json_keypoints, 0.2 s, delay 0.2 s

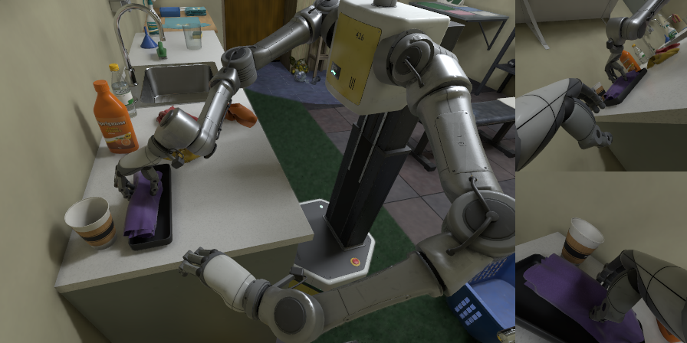R 803 159 970, 18 -1 -98, 98 -2 18, 39, tips 12 11 134, 26 67 136, 7 66 136, -12 64 132. L 657 433 957, 43 -44 -79, -55 57 -62, 50, tips 13 -18 134, 25 -84 136, 7 -83 135, -11 -84 131. Base. Camera 641 734 1505, -23 -72 -66, -96 28 3
{"right": {"points": [781.6, 159.8, 1087.9, 773.8, 159.6, 964.6, 831.7, 158.4, 974.9], "thumb": [12.1, 11.2, 134.4], "index": [26.0, 66.6, 136.2], "middle": [6.6, 66.0, 136.4], "ring": [-11.8, 63.7, 132.1]}, "left": {"points": [605.9, 486.2, 1051.6, 638.2, 452.6, 935.6, 676.3, 413.2, 978.6], "thumb": [13.2, -17.9, 134.2], "index": [24.5, -84.0, 135.8], "middle": [6.8, -83.4, 135.5], "ring": [-11.3, -83.8, 131.3]}, "base": [0.0, 0.0, 0.000]}

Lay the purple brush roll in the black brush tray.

{"right": {"points": [775.3, 160.1, 1077.6, 769.9, 159.9, 955.8, 813.4, 158.8, 961.8], "thumb": [14.2, 33.8, 132.3], "index": [24.2, 55.5, 132.6], "middle": [6.1, 59.6, 133.3], "ring": [-11.7, 60.3, 130.9]}, "left": {"points": [606.1, 486.1, 1051.5, 638.4, 452.5, 935.6, 676.5, 413.1, 978.5], "thumb": [13.5, -18.0, 134.2], "middle": [6.8, -83.3, 135.4], "ring": [-11.2, -83.9, 131.3]}, "base": [0.2, 0.1, 0.000]}
